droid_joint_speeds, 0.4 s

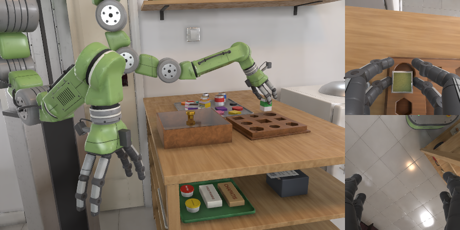R joints 10 -22 69 69 110 159 9, 452 -266 927, 0 0 -100, -1 100 0, 126, tips 18 -74 147, 18 74 147, -18 74 147, -18 -74 147. L joints 37 13 48 46 21 -86 122, 591 601 951, 41 40 -82, 70 -72 0, 27, tips 18 22 147, 18 -21 147, -18 -24 147, -18 24 147. Torso joints 730. Base. Camera 830 -648 1226, -49 83 -27, 87 50 -4

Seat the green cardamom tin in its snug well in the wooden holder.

[0.00, -0.01, 0.00, 0.00, 0.00, 0.00, 0.00, 0.00, 0.000, 0.000, 0.000, 0.000, 0.000, 0.000, 0.000, 0.000, 0.000, 0.000, 0.000, 0.000, -0.31, 0.35, -0.23, -0.28, -0.25, 0.16, 0.26, 0.76, 0.000, 0.004, -0.001, 0.000, -0.004, -0.001, 0.000, 0.000, 0.000, 0.000, 0.000, 0.000, 0.000, 0.000, 0.000, 0.000]
